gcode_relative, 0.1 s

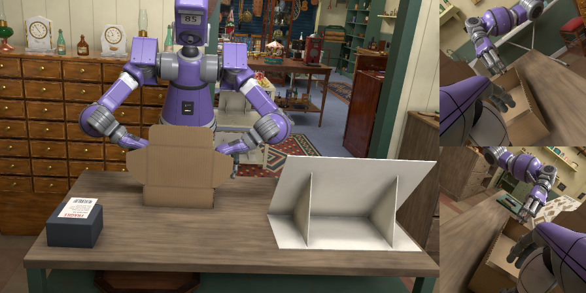R 512 -126 90, 0 22 -98, 3 98 22, 39, tips 15 20 124, 24 74 125, 6 74 125, -10 40 66. L 509 127 86, 1 -21 -98, -4 98 -21, 79, tips 15 0 125, 24 -94 126, 6 -94 125, -10 -40 66. Base. Camera 1776 22 630, -94 7 -33, 5 100 7

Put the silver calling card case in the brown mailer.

T1 G91 G1 X0.7 Y-1.7 Z7.8 A1.0 B1.0 C-1.2 S36.0
T1 M100 (thumb) 0.1 4.0 -0.5
T1 M100 (index) 0.0 -2.5 -0.5
T1 M100 (middle) 0.0 -2.9 -0.5
T2 G91 G1 X-2.6 Y11.2 Z7.5 A0.3 B-0.1 C-0.5 S79.1
